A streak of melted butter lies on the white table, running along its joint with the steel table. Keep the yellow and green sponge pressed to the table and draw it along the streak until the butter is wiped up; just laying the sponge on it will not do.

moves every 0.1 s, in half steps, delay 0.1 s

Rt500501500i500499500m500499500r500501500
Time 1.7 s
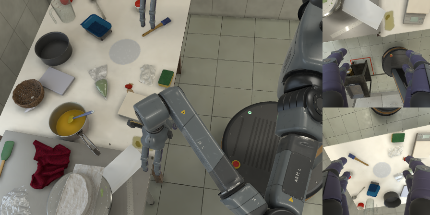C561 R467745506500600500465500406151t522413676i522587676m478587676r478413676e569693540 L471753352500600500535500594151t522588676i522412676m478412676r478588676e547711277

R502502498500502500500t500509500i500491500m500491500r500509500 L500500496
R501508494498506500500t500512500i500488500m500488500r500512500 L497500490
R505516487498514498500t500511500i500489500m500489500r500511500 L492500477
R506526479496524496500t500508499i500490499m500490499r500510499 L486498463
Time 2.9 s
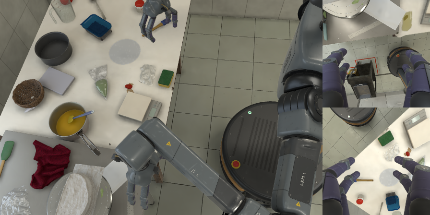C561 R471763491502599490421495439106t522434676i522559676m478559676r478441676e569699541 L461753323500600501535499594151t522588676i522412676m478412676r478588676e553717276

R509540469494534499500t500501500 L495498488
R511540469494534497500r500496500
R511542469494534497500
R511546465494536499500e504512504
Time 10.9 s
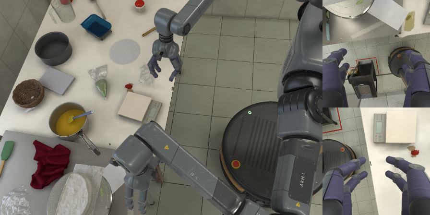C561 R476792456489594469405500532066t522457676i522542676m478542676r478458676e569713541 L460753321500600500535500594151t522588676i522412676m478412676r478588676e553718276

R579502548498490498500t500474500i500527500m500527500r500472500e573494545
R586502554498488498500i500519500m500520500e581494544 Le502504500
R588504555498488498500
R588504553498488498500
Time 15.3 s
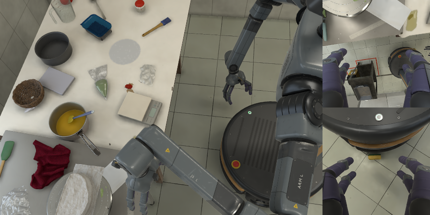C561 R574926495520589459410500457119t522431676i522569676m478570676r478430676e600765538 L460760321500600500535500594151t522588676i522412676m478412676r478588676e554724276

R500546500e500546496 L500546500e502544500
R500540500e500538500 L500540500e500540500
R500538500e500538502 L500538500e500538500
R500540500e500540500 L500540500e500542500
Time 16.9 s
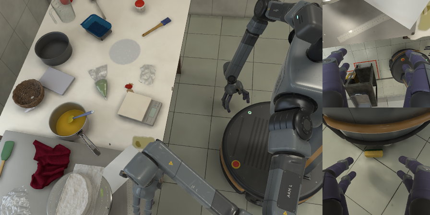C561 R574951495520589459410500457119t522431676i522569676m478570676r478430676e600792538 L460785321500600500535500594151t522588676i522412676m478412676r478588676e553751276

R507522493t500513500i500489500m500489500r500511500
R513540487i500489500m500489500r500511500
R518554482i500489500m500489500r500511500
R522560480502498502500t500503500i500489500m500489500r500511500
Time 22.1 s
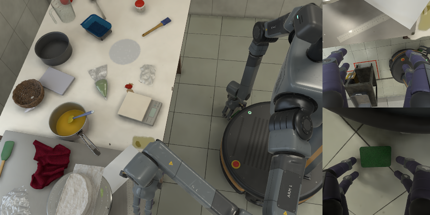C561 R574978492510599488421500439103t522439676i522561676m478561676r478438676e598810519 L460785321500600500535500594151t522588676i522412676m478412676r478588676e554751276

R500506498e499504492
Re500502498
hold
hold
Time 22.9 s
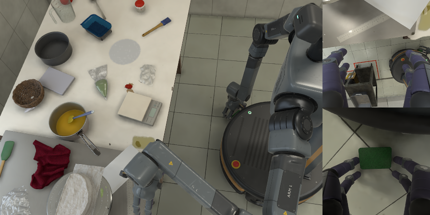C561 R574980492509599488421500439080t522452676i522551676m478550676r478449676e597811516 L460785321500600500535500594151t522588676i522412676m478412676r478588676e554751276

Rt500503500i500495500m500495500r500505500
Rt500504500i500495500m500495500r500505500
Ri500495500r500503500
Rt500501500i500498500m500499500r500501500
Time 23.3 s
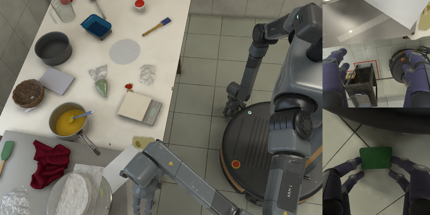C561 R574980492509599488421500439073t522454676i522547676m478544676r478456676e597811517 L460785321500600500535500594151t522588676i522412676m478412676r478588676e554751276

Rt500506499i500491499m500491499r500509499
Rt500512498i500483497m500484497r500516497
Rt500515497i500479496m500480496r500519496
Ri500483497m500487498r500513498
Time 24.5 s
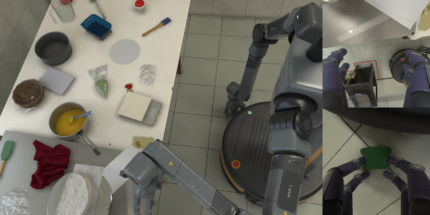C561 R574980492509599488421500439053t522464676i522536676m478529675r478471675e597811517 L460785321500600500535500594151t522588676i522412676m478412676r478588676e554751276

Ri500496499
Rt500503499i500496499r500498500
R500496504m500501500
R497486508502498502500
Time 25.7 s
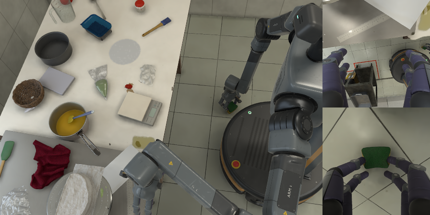C561 R566977510501600499422500438055t522463676i522538676m478531676r478468675e601809522 L460785321500600500535500594151t522588676i522412676m478412676r478588676e554751276

R495514511
hold
R498502502
Rt500503500
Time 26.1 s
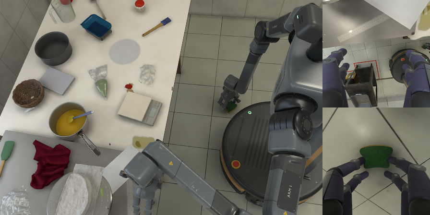C561 R565979512500600500422500438056t522463676i522538676m478531676r478468675e600810519 L460785321500600500535500594151t522588676i522412676m478412676r478588676e554751276

hold
Rt500501500i500497500m500503500r500497501
R500498500t500493500i500506500m500512501r500488501
R500496500t500483500i500516500m500522501r500478501
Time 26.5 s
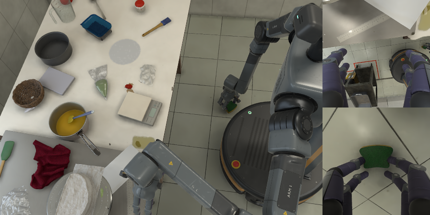C561 R565979512500600500422500438058t522462676i522539676m478533676r478467676e600811519 L460785321500600500535500594151t522588676i522412676m478412676r478588676e554751276

Rt500482500i500517500m500523500r500477500
R498498500t500485499i500515499
Rt500494499i500507499
Ri500502499
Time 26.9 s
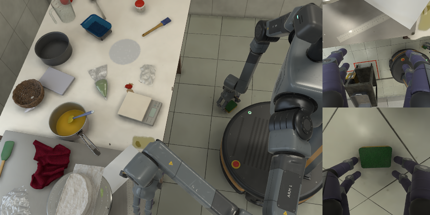C561 R564978512500600500422500438097t522442676i522557676m478556676r478444676e600810520 L460785321500600500535500594151t522588676i522412676m478412676r478588676e554751276

Rt500501500i500499500
Rt500501500
R500498498
R502488500
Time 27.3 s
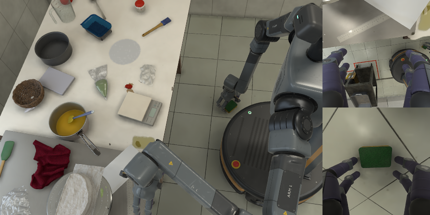C561 R564978512500600500422500438096t522442676i522558676m478557676r478442676e600810520 L460785321500600500535500594151t522588676i522412676m478412676r478588676e554751276

R500474502
R500472500500506500500
R502484498500514500500
R504492498500522500500
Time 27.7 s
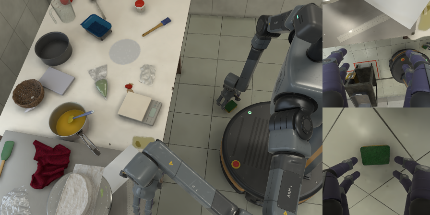C561 R565973512500600500418500442096t522442676i522557676m478557676r478442676e603807525 L460785321500600500535500594151t522588676i522412676m478412676r478588676e554751276

R506494497500528500500
R506494499500532500500e513498507
R506494495498534500500
R506492495500534500500
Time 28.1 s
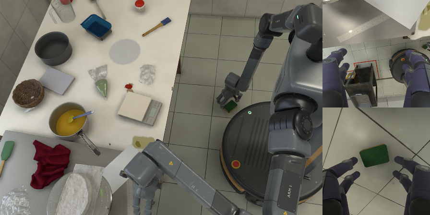C561 R566972512500600500408500460096t522442676i522557676m478557676r478442676e606806526 L460785321500600500535500594151t522588676i522412676m478412676r478588676e554751276

R506492499500534500500
R504492498500534500500
R506494495500534500500
R506494497500536500500
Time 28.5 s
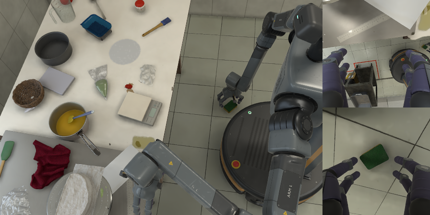C561 R567970511500600500401500486096t522442676i522557676m478557676r478442676e610806527 L460785321500600500535500594151t522588676i522412676m478412676r478588676e553751276

R506494497500536500500
R504492498500534500500
R506492497500532500500
R506492497500534502500
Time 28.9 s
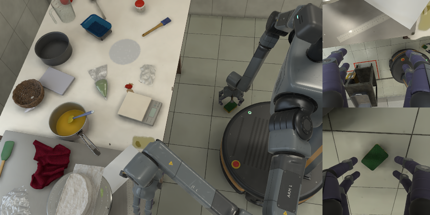C561 R568968510501600500401501517096t522442676i522557676m478557676r478442676e616807527 L460785321500600500535500594151t522588676i522412676m478412676r478588676e553751276

R506494497500534500500e514498503
R506494497500534500500
R504492496500534500500
R506492497500534500500
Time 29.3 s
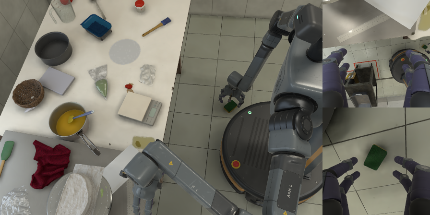C561 R569967510500600500408500540096t522442676i522557676m478557676r478442676e618807528 L460785321500600500535500594151t522588676i522412676m478412676r478588676e554751276

R504492498500534500500
R506494497500534500500
R506494497500534500500
R506494497500532500500
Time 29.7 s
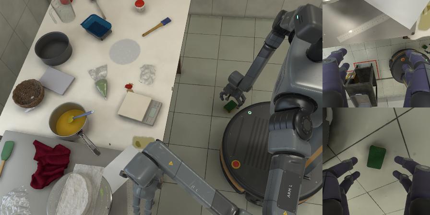C561 R570965509500600500422501563096t522442676i522557676m478557676r478442676e623807527 L460785321500600500535500594151t522588676i522412676m478412676r478588676e553751276

R504494496500530500500
R504494498500524500500e508498501
R502496500500514500500
R500498500500506500500
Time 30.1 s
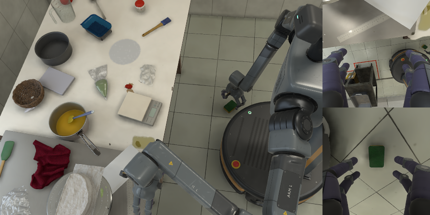C561 R571964509500600500437501578096t522442676i522557676m478557676r478442676e626806527 L460785321500600500535500594151t522588676i522412676m478412676r478588676e553751276

hold
hold
hold
R498518500498500504500t500508500i500491500m500492500r500508500
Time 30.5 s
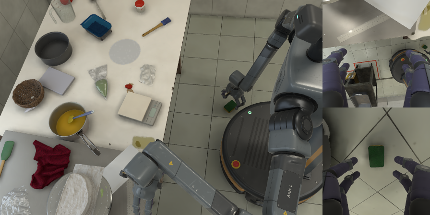C561 R571964509500600500438501578096t522442676i522557676m478557676r478442676e626806527 L460785321500600500535500594151t522588676i522412676m478412676r478588676e554751276

R498536500495500509500t500512500i500488500m500488500r500511500
R498546498491500511500t500511500i500488500m500488500r500511500
R496548500489500513500t500511500i500488500m500488500r500512500
R496542498491498513500t500511500i500488500m500488500r500512500
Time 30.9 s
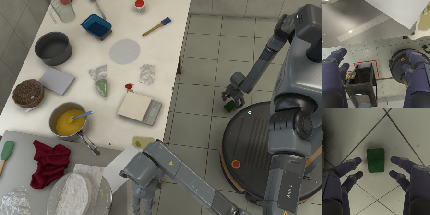C561 R570973508493600493438501578070t522455676i522544676m478544676r478454676e624811521 L460785321500600500535500594151t522588676i522412676m478412676r478588676e554751276

R498532500495498509500t500511500i500488500m500488500r500512500
R498520500496500504500t500511500i500489500m500489500r500512500
R498510500t500504500i500495499m500494499r500506499
R500504500500500502500t500509498i500488497m500487497r500513497
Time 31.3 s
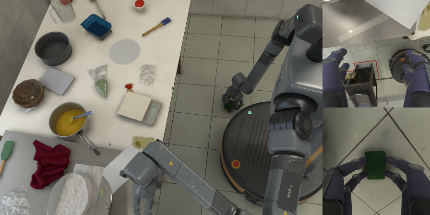C561 R570978508488599490438500578046t522467676i522532676m478533676r478466676e621814518 L460785321500600500535500594151t522588676i522412676m478412676r478588676e554751276

Rt500513496i500481494m500480494r500520494
Rt500513497m500481495r500519495
Rt500510498i500486497m500484496r500517496
Rt500506499i500493499m500491498r500510498
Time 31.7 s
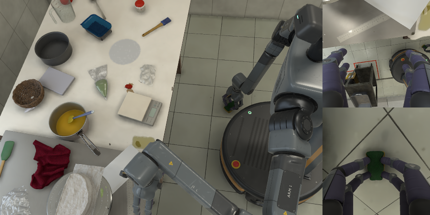C561 R569978508488599490437500578022t522477674i522519672m478520673r478478673e622814518 L460785321500600500535500594151t522588676i522412676m478412676r478588676e554751276

R500502500t500503500i500497501m500495500r500506499
Rt500501501i500500501m500498501r500503500
Rt500500501i500501501m500499501r500502501
Rt500500501i500501501m500499500r500501501
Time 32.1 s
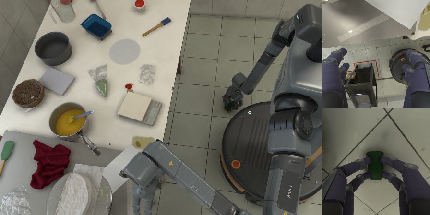C561 R569978508488599490437500578025t522477675i522521674m478522675r478476675e622814518 L460785321500600500535500594151t522588676i522412676m478412676r478588676e554751276

R500500500
R500494500t500501500i500500501m500499500r500502500
R498482500t500501500
R492464503i500499500
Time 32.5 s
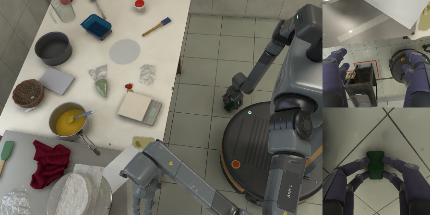C561 R569977508488599490437500578029t522475676i522524676m478525676r478474676e622814518 L460785321500600500535500594151t522588676i522412676m478412676r478588676e554751276

R490452505r500503499e514468541
R494458503i500499499e510472535
R496474500m500498499e508482521
R498488500r500503499e505492510
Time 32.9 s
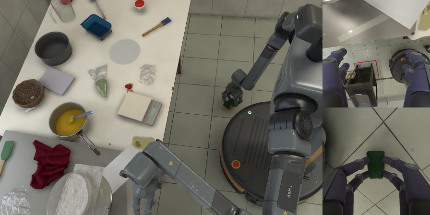C561 R568968509488599491437500578031t522475676i522525676m478525676r478473676e626808525 L460785321500600500535500594151t522588676i522412676m478412676r478588676e554751276

Rt500501500
Ri500498500
hold
R500498498
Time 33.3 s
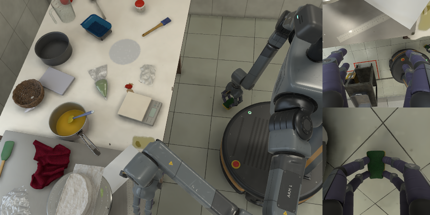C561 R568967509488599491437500578032t522474676i522526676m478527676r478473676e626807527 L460785321500600500535500594151t522588676i522412676m478412676r478588676e553751276

R498490500
R496480500
R490462503500498500500
R486444503
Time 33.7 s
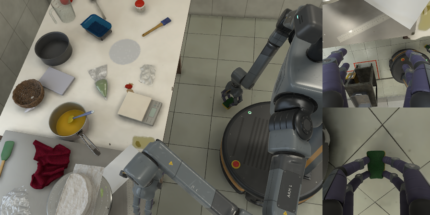C561 R566962509488599491437500578032t522474676i522526676m478527676r478473676e628804530 L460785321500600500535500594151t522588676i522412676m478412676r478588676e553751276

R480424504500498500500
R478408504498496500500
R475400507498496500500
R474398505500496500500
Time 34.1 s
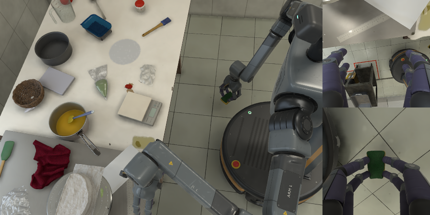C561 R562943510487599490435499576032t522474676i522526676m478527676r478473676e632792539 L460785321500600500535500594151t522588676i522412676m478412676r478588676e553751276

R472396505500496500500e506436542
R472396505500496498500
R472396505500496498500
R474398505498496500500
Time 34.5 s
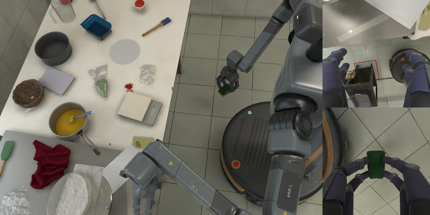C561 R556919511488599490433499574032t522474676i522526676m478527676r478473676e635778547 L460785321500600500535500594151t522588676i522412676m478412676r478588676e553751276

R475398507498496500500
R474396505500496498500
R472396505500496500500
R472396505500496500500
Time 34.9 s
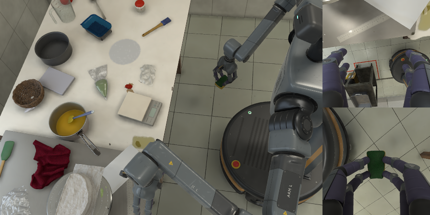C561 R551899512488599490431499572032t522474676i522526676m478527676r478473676e637769551 L460785321500600500535500594151t522588676i522412676m478412676r478588676e553751276

R472396505
R474398505500496498500
R475398507
R473398507500496500500
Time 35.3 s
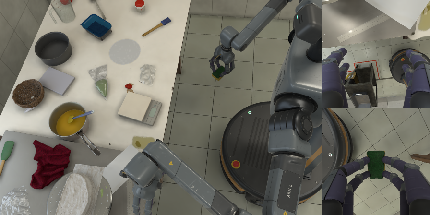C561 R545876513488599490429499570032t522474676i522526676m478527676r478473676e640757553 L460785321500600500535500594151t522588676i522412676m478412676r478588676e553751276

R472398505498496500500
R474396505498496500500
R474396505500496498500
R473398507500496498500
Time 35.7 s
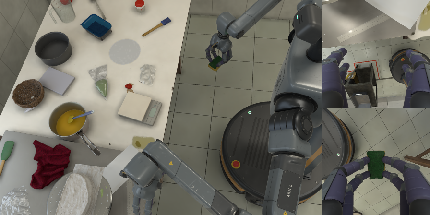C561 R538849514488599489427499568032t522474676i522526676m478527676r478473676e643746554 L460785321500600500535500594151t522588676i522412676m478412676r478588676e553751276

R473398507500496500500
R474398505500496500500
R474398503500496500500
R470398501500496498500
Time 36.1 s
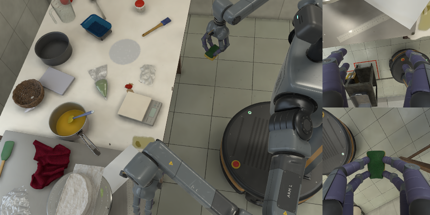C561 R533829515488599489425498566032t522474676i522526676m478527676r478473676e643743554 L460785321500600500535500594151t522588676i522412676m478412676r478588676e553751276

R467400493500496498500
R464404482500496500500
R458410466500496500500e439526510
R455420450500494500500e420538508
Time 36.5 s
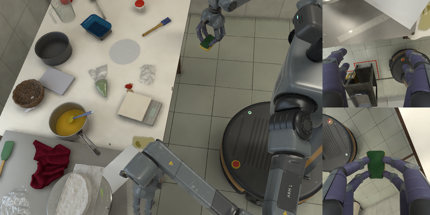C561 R525805511488599489423498563032t522474676i522526676m478527676r478473676e634747556 L460785321500600500535500594151t522588676i522412676m478412676r478588676e553751276

R449434431500494500500e404546506
R450454419500496500500
R451472410500496500500
R454486406500496500500
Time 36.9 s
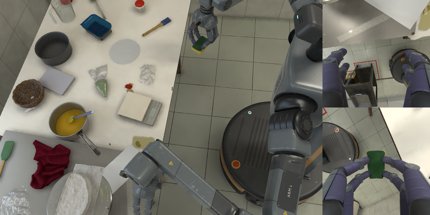C561 R514794494489599488420498560032t522474676i522526676m478527676r478473676e611757555 L460785321500600500535500594151t522588676i522412676m478412676r478588676e554751276

R456496404500496500500
R456502402500496500500
R456504402500496502500
R458504402500496502500e407514457
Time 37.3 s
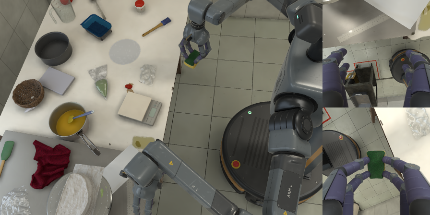C561 R504793472490599489418498558032t522474676i522526676m478527676r478473676e587765547 L460785321500600500535500594151t522588676i522412676m478412676r478588676e554751276

R458504404500496502500
R458504404498496502500
R458504402498496502500
R456502402500496502500
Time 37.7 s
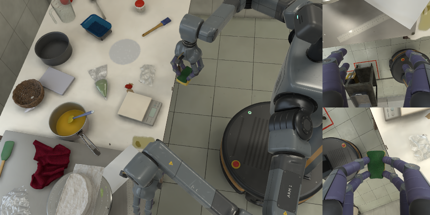C561 R494794450490599489417498555032t522474676i522526676m478527676r478473676e567767535 L460785321500600500535500594151t522588676i522412676m478412676r478588676e554751276

R456502404500496502500
R458504404498496502500
R458504404498496502500e439490430
R456502404498496502500e442486427
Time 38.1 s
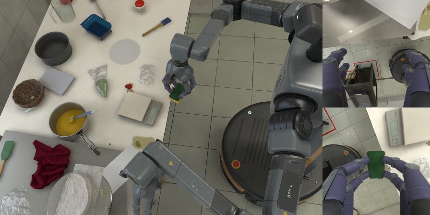C561 R486795431490599489415498553032t522474676i522526676m478527676r478473676e555767523 L460785321500600500535500594151t522588676i522412676m478412676r478588676e554751276

R456504402498496502500e448488423
R456504402e451488416
R456504404498496502500e457486416
R458504404e463484415
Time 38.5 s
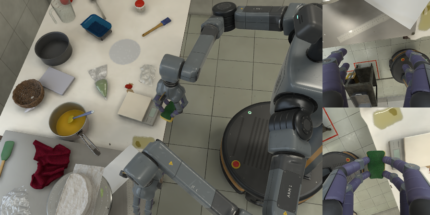C561 R476796409491599489414497551032t522474676i522526676m478527676r478473676e542763504 L460785321500600500535500594151t522588676i522412676m478412676r478588676e554751276

R458504406498496502500
R459502410
R464502425498498502500
R472502441498498504500
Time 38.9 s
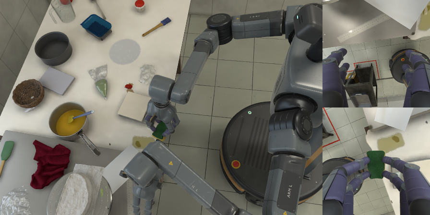C561 R468797388491599489413498548032t522474676i522526676m478527676r478473676e535759484 L460785321500600500535500594151t522588676i522412676m478412676r478588676e553751276

R480500460498498504500
R488500477
R493500493
R496500500498500500500
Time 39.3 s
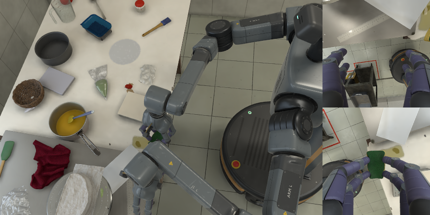C561 R464797380490599489412496547032t522474676i522526676m478527676r478473676e533757473 L460785321500600500535500594151t522588676i522412676m478412676r478588676e553751276

hold
hold
R500512500
R500528500
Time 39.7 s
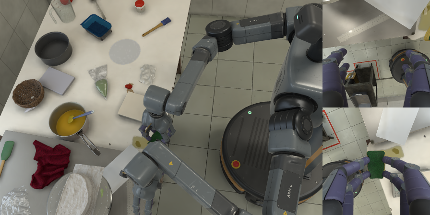C561 R463797380490599488412497547032t522474676i522526676m478527676r478473676e533757473 L460785321500600500535500594151t522588676i522412676m478412676r478588676e553751276

R500548502e503514508
R498560502
R494554503
R490542503
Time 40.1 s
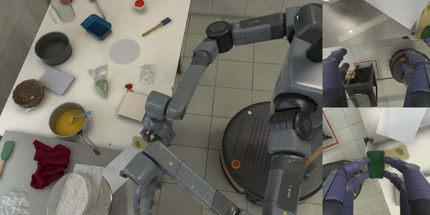C561 R463810380490599488412497547032t522474676i522526676m478527676r478473676e534761474 L460785321500600500535500594151t522588676i522412676m478412676r478588676e554751276

R482526504
R477516506
R471512509
R467510507m500497500
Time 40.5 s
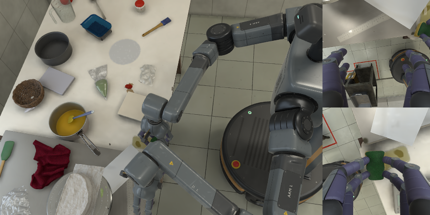C561 R458813381490599488412497547033t522474676i522526676m478526676r478472676e534762471 L460785321500600500535500594151t522588676i522412676m478412676r478588676e554751276

R467508507
R467506509
R467506509
R467506507
